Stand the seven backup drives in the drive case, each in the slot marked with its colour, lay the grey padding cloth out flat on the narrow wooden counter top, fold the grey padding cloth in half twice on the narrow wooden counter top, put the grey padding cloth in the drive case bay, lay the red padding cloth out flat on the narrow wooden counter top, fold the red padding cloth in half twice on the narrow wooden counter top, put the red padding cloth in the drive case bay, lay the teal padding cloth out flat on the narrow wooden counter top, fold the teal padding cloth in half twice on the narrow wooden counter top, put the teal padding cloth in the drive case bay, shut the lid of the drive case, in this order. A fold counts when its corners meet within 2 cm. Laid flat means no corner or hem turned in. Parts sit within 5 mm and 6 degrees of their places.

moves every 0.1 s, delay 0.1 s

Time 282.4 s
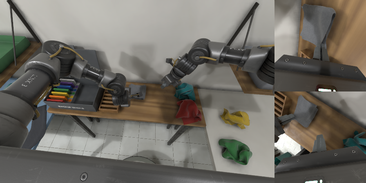C554 R539640360467594512575518563000e608556316 L488664359511582557496557418002e430569337 E506554

L499500497
hold
hold
hold
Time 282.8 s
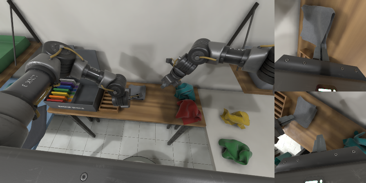C554 R539640360467594512575518563000e608556316 L488664358511582557496557418002e430569337 E506554

L501498500
L501496500
L502493500
L502492499
L502490499e504492502
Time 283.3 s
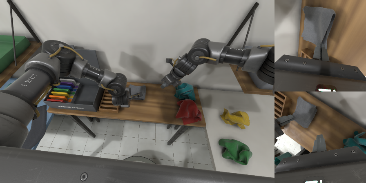C554 R539640360467594512575518563000e608556316 L488662358511582556496557418002e431568337 E506554

L502490500e504490503
L503489500
L504490499
L504490499
